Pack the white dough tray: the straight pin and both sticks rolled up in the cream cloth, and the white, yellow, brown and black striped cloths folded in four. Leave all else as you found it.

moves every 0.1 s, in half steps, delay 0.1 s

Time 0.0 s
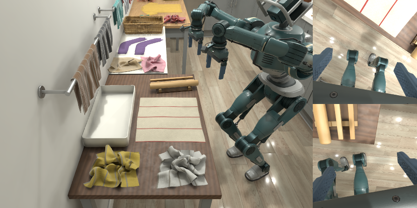C538 R558662590501600500466500594110e586617659 L571650501500600501467499594110e632606459

hold
B501501499
B505505496
B511510493
B517514489
B522518485
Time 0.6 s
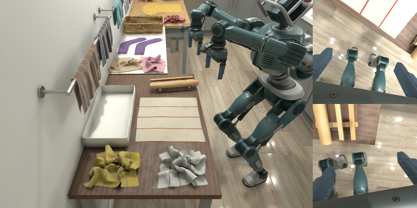C538 R557662588501600500468500595110e585617656 L568650499500600501468499595110e628606455

B526523482
B531527479
B535530477
B537532475
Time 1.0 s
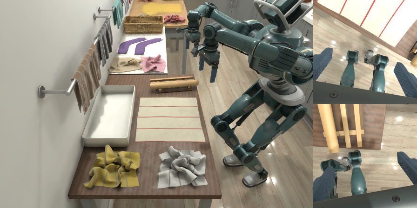C538 R550662581501600500473500596110e582617647 L557650492500600501474499596110e612606443

B540534473
B542535471
B543536471
B543537471
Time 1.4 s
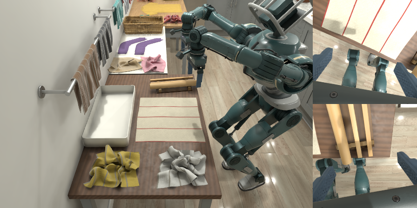C538 R540662572501600500481500598110e578617635 L539650482500600501482499598110e591606429

B543536471
B543535471
B540534473
B537532474
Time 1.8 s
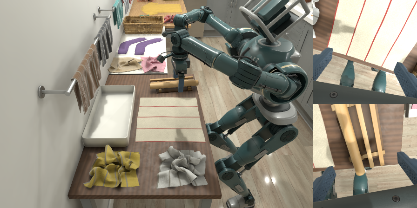C538 R529662563501600500490500599110e572617622 L520650474500600501490499600110e567606417

B534529477
B531526479
B526522482
B521518485
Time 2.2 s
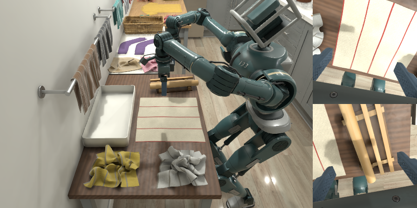C538 R520662557501600500496500600110e567617614 L505650468501600501497499600110e549606409

B516514489
B511510493
B506505496
hold
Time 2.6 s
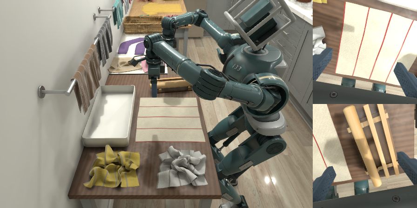C538 R515662554501600500499500600110e565617610 L498650466501600501500499600110e542606406

hold
hold
hold
hold
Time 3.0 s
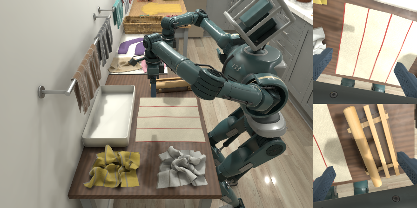C538 R515662554501600500500500600110e565617610 L498650467500600501500499600110e542606406

R500502502500500500491 L501500498500500500496
R505508511 L513504484500496500500
R508518525500498500478 L527506468500494500489
R513530536500496500500 L543510450500490500500
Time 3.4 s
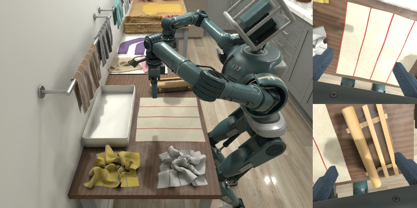C538 R517664558501600500499500600088e566619612 L502651462500600501497499600099e543606402

R515538544500494500475 L555512439500488500493
R516542546500494500500 L560514433500486500500
R515542542500494500475 L561514433500486500493
R513544536500494500500 L562514435498486499500e555510432
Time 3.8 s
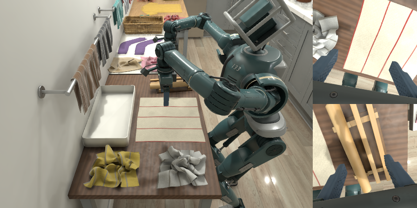C538 R519672566501600500495500600058e574626618 L513653449499600501488499599085e553609386

R512546532500496502480 L562514437498488499493
R511548528500496502500 L563516439500488498500
R510550524500496500493 L565516438500486500492
R507550519500496500500 L565516438500486500500
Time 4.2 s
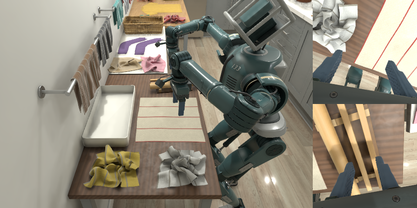C538 R522683572500600500491500600035e580631621 L526657436499600500478500598070e566613372

R506550517500496500496 L565516440500486498493
R506554515 L568516442500486498500
R505554511500498500500 L564516445500488498500
R504542507500498500500 L551512458500490498500
